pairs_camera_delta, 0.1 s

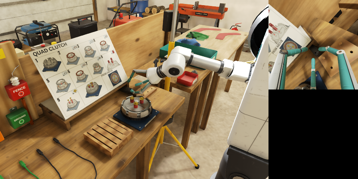R -9 -22 1037, -65 28 71, 61 76 25, 46, tips 0 -30 200, 25 15 200, -25 15 199. Base. Camera 591, 0 -84 -54

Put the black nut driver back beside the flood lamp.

position x=+21 y=-32 z=-36 rotation rx=-6.1 ry=+1.5 rz=-3.2 grip=+1 thumb thumb_x=+0 thumb_y=-1 thumb_z=+0 index index_x=+0 index_y=+0 index_z=+0 middle middle_x=+0 middle_y=+0 middle_z=+0 | base forward=+0 left=+0 turn_left=+0.0
